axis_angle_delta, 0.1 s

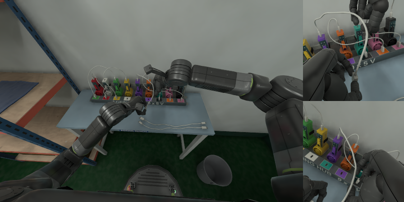R 484 13 205, -2 31 -95, 99 11 2, 13, tips 18 27 107, 18 66 108, 6 43 74, -10 40 66, -21 39 60. L 423 56 122, 15 -48 -86, -99 -2 -16, 4, tips 18 -34 106, 19 -60 108, 7 -45 62, -10 -42 56, -22 -41 51. Base. Camera 91 5 579, 65 4 -76, 5 -100 0

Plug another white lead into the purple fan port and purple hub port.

right position: -1.1 -5.7 -0.6; rotation: 0.65 -0.74 0.20 2.5; gripper: 1.3; thumb: 0.0 0.0 0.0; index: 0.0 0.0 0.0; middle: 0.0 0.0 0.0; ring: 0.0 0.0 0.0; little: 0.0 0.0 0.0
left position: 1.7 -4.0 -1.0; rotation: -0.97 0.22 0.00 2.1; gripper: 0.0; thumb: 0.1 -0.9 -0.4; index: 0.0 0.8 -0.5; middle: 0.0 0.0 0.0; ring: 0.0 0.0 0.0; little: 0.1 0.1 0.0
base: 0.0 0.0 0.0
